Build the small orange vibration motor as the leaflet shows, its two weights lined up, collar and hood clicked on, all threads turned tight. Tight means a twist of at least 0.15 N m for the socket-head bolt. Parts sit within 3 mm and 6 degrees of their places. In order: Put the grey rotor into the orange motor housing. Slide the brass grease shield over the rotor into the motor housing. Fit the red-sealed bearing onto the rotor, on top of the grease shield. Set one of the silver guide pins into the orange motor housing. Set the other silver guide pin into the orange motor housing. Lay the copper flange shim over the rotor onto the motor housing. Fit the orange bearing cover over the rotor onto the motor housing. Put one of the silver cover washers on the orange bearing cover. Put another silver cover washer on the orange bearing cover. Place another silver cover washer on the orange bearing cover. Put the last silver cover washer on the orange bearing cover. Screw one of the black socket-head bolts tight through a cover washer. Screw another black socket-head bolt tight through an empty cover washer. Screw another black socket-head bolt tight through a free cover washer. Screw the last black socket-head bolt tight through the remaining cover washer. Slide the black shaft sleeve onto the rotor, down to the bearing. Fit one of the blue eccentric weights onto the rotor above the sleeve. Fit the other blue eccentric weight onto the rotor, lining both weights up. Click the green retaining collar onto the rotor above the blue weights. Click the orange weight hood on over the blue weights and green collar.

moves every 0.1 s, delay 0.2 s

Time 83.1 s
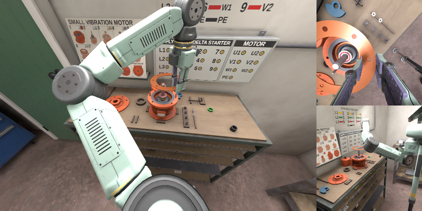C543 R518563351501600500554499416027e448541307 E509543

hold
hold
R500508500
R500518500501501500500
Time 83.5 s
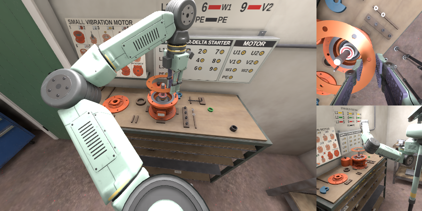C543 R516565351500600500553500416027e447540306 E509543

R499526501
R499528501501501500500
R500524500
R500516499501501500500
